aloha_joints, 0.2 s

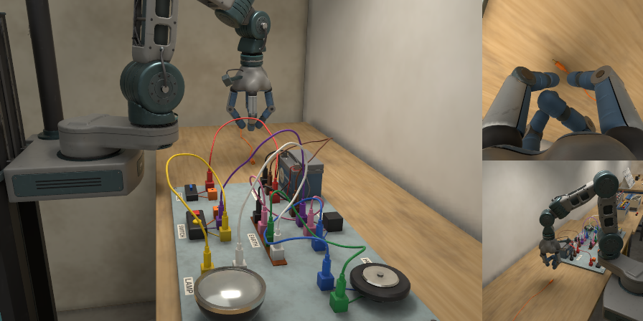R joints 21 -48 -1 126 -6 52 -52, 470 98 972, 1 8 -100, 10 99 8, 0, tips 0 -20 157, 22 0 157, 0 -23 109, -22 0 157. Torso joints 593. Base. Camera 250 -1026 1247, 16 93 -32, 99 -17 1
[0.366, -0.831, -0.015, 2.197, -0.113, 0.911, -0.915, 0.00, 0.000, -0.020, 0.157, 0.022, 0.000, 0.157, 0.000, -0.023, 0.109, -0.022, 0.000, 0.157, 0.593, 0.000, 0.000, 0.000]

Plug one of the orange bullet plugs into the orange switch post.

[0.329, -0.827, 0.091, 2.203, -0.118, 0.789, -0.922, 0.00, 0.000, -0.020, 0.157, 0.022, 0.000, 0.157, 0.000, -0.023, 0.110, -0.022, 0.000, 0.157, 0.593, 0.000, 0.000, 0.000]
